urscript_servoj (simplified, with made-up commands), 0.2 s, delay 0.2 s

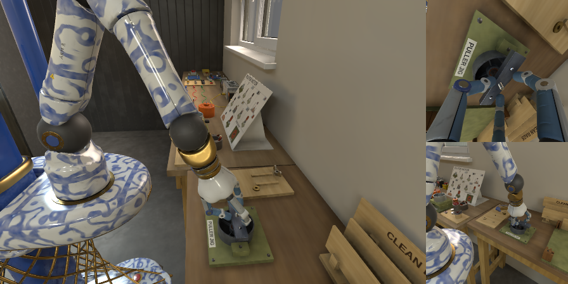R joints 1 19 -22 131 61 19 -80, 471 -115 72, 39 3 -92, 92 4 39, 42, tips 0 -11 144, 29 24 147, -29 25 147. Torso joints 534. Base. Camera 400 -502 479, 5 89 -46, 100 -5 0
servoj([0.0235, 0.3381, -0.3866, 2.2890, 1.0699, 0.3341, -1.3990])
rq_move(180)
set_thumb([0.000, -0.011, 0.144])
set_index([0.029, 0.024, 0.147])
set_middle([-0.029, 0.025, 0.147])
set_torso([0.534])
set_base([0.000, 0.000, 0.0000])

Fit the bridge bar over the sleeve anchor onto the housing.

servoj([0.0148, 0.3551, -0.3904, 2.2648, 1.0587, 0.3428, -1.3762])
rq_move(177)
set_thumb([0.000, -0.012, 0.143])
set_index([0.031, 0.025, 0.147])
set_middle([-0.030, 0.025, 0.147])
